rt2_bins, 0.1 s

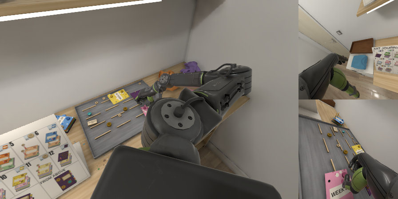R 209 -586 42, 7 7 -100, 100 0 7, 11, tips 18 28 106, 18 66 108, 6 44 74, -10 41 66, -21 39 59. L 496 221 525, 0 0 -100, -100 0 0, 96, tips 15 12 123, 21 -106 124, 4 -106 125, -13 -107 122, -28 -104 102. Base. Head -75 45. Camera 42 -81 620, 18 -69 -70, -97 -26 0

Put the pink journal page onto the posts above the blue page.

0 128 128 125 128 128 128 225 128 128 128 128 128 128 128 128 128 128 128 128 128 128 128 128 128 128 128 128 128 0 128 128 128 128 128 128 128 128 128 128 128 128 128 128 128 128 128 128 128 128
